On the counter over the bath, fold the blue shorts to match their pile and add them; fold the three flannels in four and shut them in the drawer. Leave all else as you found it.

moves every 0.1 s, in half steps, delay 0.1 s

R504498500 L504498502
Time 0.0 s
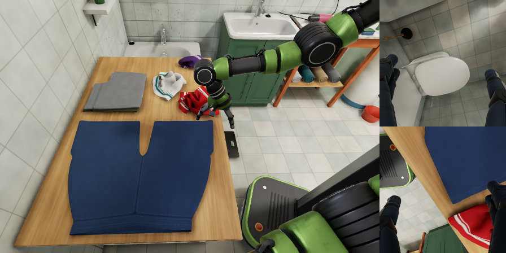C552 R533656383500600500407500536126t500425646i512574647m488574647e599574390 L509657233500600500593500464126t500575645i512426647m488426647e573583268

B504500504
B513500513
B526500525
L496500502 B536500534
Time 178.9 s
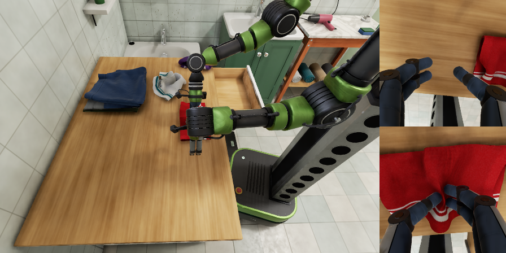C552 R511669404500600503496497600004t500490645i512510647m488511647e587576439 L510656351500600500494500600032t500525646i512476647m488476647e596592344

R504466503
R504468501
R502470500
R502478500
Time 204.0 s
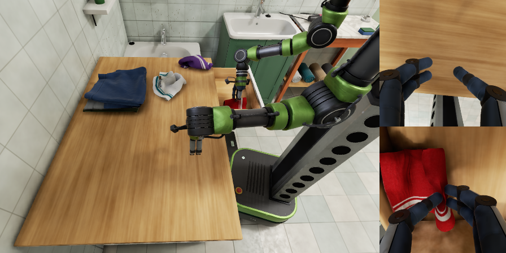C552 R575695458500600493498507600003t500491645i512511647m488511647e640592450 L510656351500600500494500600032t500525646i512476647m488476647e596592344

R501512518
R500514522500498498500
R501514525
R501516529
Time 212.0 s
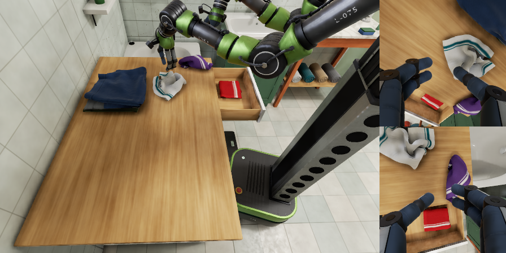C552 R522618487467591523498475597026t500478646i512521646m488521646e618590460 L479626438500600499443500582032t500525646i512476647m488476647e562575375

R465482489498496500500 L498498522502496500500
R471484491 L497498516
R483488493 L500498508
hold
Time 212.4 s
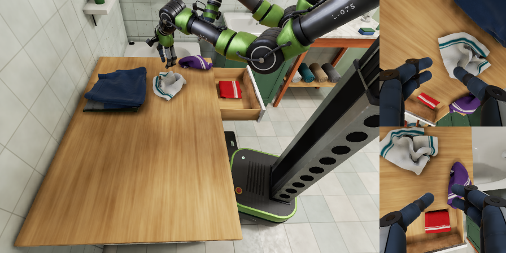C552 R516615485467592521496476597026t500478646i512521646m488521646e611588461 L478626442500600500441500581032t500525646i512476647m488476647e560573378

hold
hold
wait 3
L501498496
L501498494
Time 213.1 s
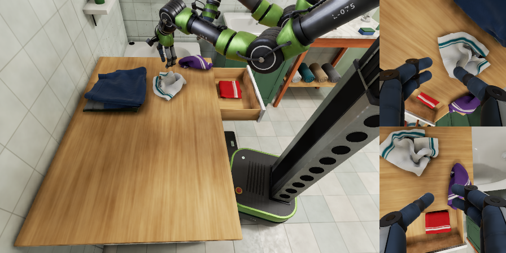C552 R515615485466592521496476597026t500478646i512521646m488521646e610587462 L478626442500600500441500581032t500525646i512476647m488476647e560573378

hold
hold
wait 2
R500502498 L502502498
R500512498e496512501 L502512498e495510503
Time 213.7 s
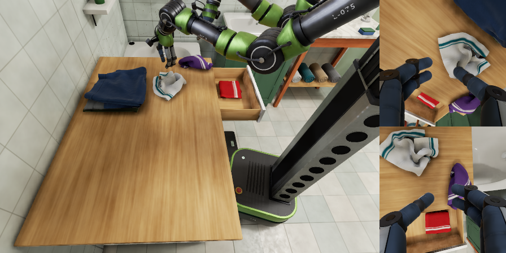C552 R515615485466592521496476597026t500478646i512521646m488521646e610587462 L478626441500600500441500581032t500525646i512476647m488476647e560573378

R502526498e496526501 L502526498e495524503
R502542498e498542502 L502542498e495540503
R502556498e500550502 L500556498e497546504
R500562498e500552500 L500562498e497550504
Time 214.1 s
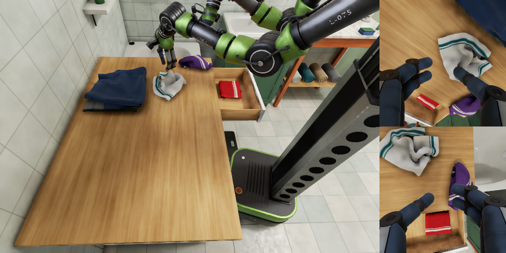C552 R515619485467592521496476597026t500478646i512521646m488521646e610591462 L478630441500600500441500581032t500525646i512476647m488476647e560577378

R502558498e498552502 L500558498e498550502
R502552498e498552502 L502552498e498550502
R502548498e496552501 L502548498e498550502
R502552498e496552501 L502552498e497550504
